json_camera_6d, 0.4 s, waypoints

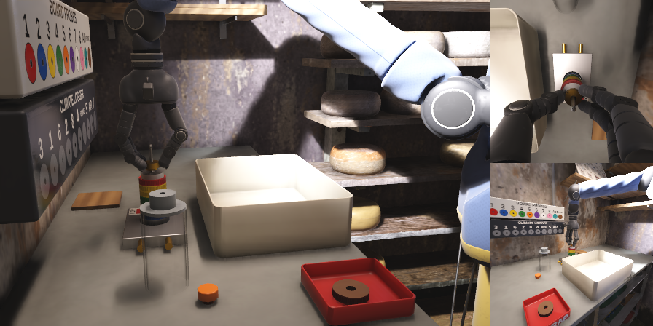R -184 -9 892, 0 97 25, -99 4 -12, 22, tips 0 -22 176, 15 22 177, -15 23 177. Base. Camera 1222, -1 -97 -24
{"arm": {"position": [-0.184, -0.009, 0.892], "rotation": [0.128, 0.251, -0.959, -0.992, 0.036, -0.123], "gripper": 0.022, "thumb": [0.000, -0.022, 0.176], "index": [0.015, 0.022, 0.177], "middle": [-0.015, 0.023, 0.177]}, "base": [0.000, 0.000, 0.000]}

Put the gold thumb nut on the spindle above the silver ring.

{"arm": {"position": [-0.185, -0.007, 0.893], "rotation": [0.768, 0.155, -0.621, -0.640, 0.196, -0.743], "gripper": 0.029, "thumb": [0.000, -0.026, 0.176], "index": [0.015, 0.025, 0.177], "middle": [-0.015, 0.027, 0.177]}, "base": [0.000, 0.000, 0.000]}
